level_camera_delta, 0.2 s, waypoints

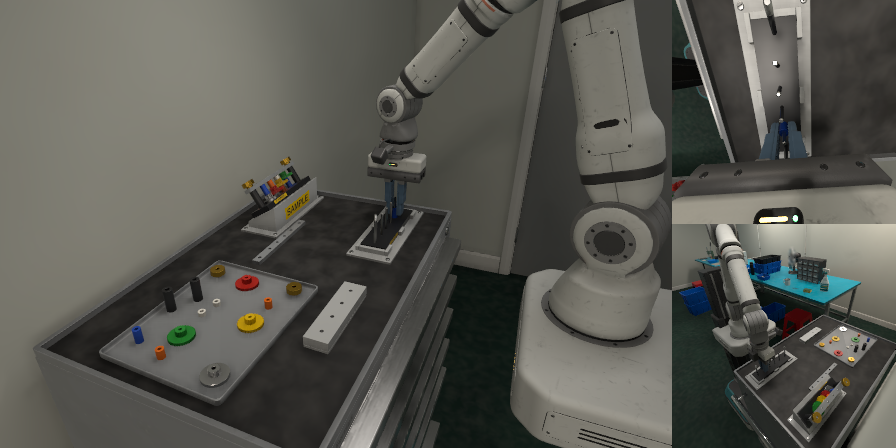R 117 417 883, 0 100 0, -91 0 42, 11. Base. Camera 457, -1 46 89, 100 2 0

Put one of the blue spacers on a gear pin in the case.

R500500500500500500515 B500500500
